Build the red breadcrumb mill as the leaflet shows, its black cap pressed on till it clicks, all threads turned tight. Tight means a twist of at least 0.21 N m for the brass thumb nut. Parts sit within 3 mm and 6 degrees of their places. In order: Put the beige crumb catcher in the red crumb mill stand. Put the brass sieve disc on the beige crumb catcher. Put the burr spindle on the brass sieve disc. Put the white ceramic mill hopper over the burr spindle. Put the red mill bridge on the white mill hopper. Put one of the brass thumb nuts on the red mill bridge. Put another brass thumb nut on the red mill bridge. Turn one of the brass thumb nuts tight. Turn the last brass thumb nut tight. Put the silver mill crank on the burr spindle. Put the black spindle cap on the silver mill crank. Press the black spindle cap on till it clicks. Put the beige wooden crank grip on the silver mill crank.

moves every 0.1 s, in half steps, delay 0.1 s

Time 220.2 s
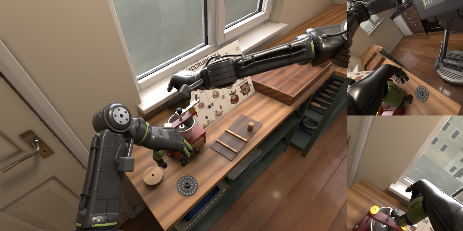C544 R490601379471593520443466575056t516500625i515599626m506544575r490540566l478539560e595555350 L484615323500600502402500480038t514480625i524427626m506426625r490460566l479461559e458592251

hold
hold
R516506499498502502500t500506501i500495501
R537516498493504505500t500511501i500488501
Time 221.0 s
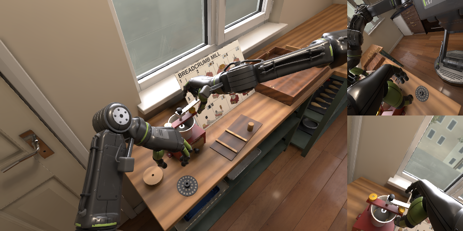C544 R505608379465593513450469581047t515505624i515589625m506544575r490540566l478539560e608559353 L484615323500600502402501480038t514480625i524427626m506426625r490460566l479461559e458592251

R602548496482510513500t500513500i500487500
R600548498480510513500t500511500i500488500
R601552502480510513500t500501500i500497500m500500499r500500499
R599552504481510515500t501505499i501494499m500500497r500500497l501501498e596540471
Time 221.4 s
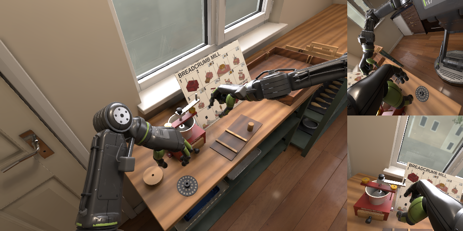C544 R527619379455589503460477589025t515519625i515575625m506544575r490540566l478539560e631569352 L484615323500600502402500480038t514480625i524427626m506426625r490460566l479461559e458592251

R598554510481510517500t500502500i500498500m501500500r501500500l501500500
R597554516481510519500t500500499i500499500m500500501r500500501
R593556523483512519500t500504500i500495500m500499500r500501500l501500500
R591558529483512519500t500502500i500498500m500500501r499500500l500500501
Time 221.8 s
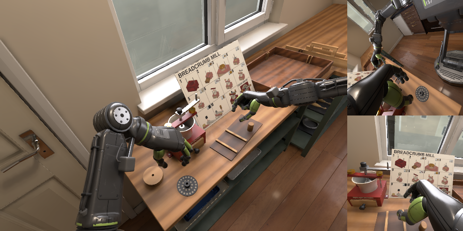C544 R548632382443582495470485594023t515520624i515573625m506544574r490540566l479539559e653578344 L485615323500600502402500480038t514480625i524427626m506426625r490460566l479461559e458592251

R588558532483512519500t500506499i500495499m500500499r500500499l500500499
R586558534482512521500t499499500i499502500m500500501r500500501l500500501
R574550530485510520500
R563542526487510516500t500497501m500500501
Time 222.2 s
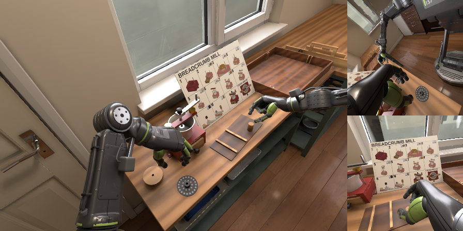C544 R567644389430571490480494598018t515523624i515570625m506543574r490540566l479539559e665583335 L484615323500600502402500480038t514480625i524427626m506426625r490460566l479461559e458592251

R551534520490508513500
R537522512494506509500
R523514508497504506500
R514510502497502504500
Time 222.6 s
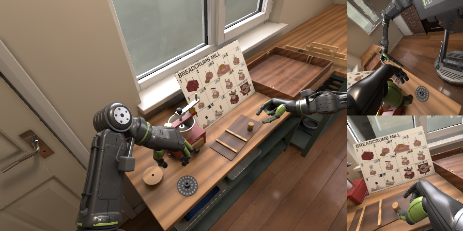C544 R576651394424564489485499599021t515521624i515572625m506543574r490540566l479539560e667585332 L484615323500600502402500480038t514480625i524427626m506426625r490460566l479461559e458592251

R506502499
hold
hold
hold
hold
